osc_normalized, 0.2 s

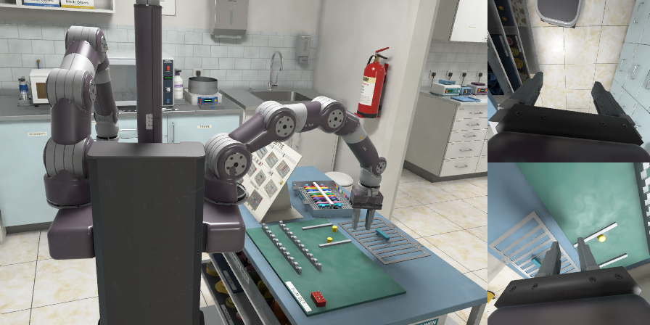R 191 -679 109, 0 0 -100, 18 98 0, 34. L 382 148 201, 0 0 -100, 0 100 0, 94. Base. Camera -922 -32 776, 91 -19 -36, -18 -98 7

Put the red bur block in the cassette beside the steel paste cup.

[0.000, 0.005, 0.003, 0.000, 0.000, 0.000, 0.28, 0.000, 0.005, -0.001, 0.000, 0.000, 0.000, -1.00, -0.047, 0.036, -0.019]
